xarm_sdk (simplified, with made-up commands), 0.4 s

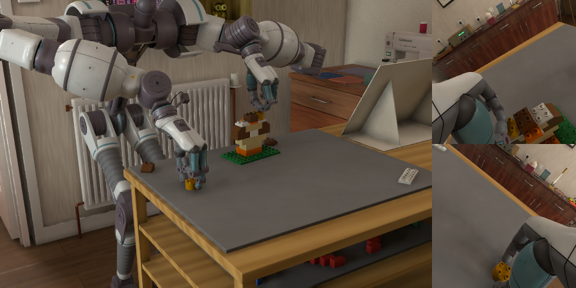R 741 -217 35, 1 0 -100, 100 7 1, 22, tips 21 28 153, 22 88 155, 9 54 92. L 648 105 143, -1 0 -100, -100 -2 1, 0, tips 23 -50 132, 29 -63 134, 9 -54 81. Base. Camera 1788 -887 546, -77 55 -32, 59 81 -2
right.set_servo_cartesian([740.6, -216.5, 34.5, 179.6, 0.1, 93.7])
right.set_gripper_position(158)
right.move_thumb(21.4, 28.3, 153.0)
right.move_index(22.3, 87.6, 154.9)
right.move_middle(8.9, 53.9, 92.5)
left.set_servo_cartesian([648.0, 105.0, 143.4, 179.3, -0.2, -88.9])
left.set_gripper_position(0)
left.move_thumb(23.2, -50.1, 132.4)
left.move_index(28.8, -63.2, 134.0)
left.move_middle(8.8, -54.1, 81.1)
base.move(0.0, 0.0, 0.0)

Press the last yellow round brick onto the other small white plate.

right.set_servo_cartesian([740.6, -216.5, 32.5, 179.6, 0.1, 93.7])
right.set_gripper_position(0)
right.move_thumb(21.5, 35.2, 153.1)
right.move_index(23.3, 80.2, 154.9)
right.move_middle(8.9, 54.0, 92.7)
left.set_servo_cartesian([689.7, 121.8, 157.8, 179.3, -0.2, -87.9])
left.set_gripper_position(126)
left.move_thumb(24.0, -28.8, 133.6)
left.move_index(25.7, -85.3, 135.3)
left.move_middle(8.8, -54.0, 92.1)
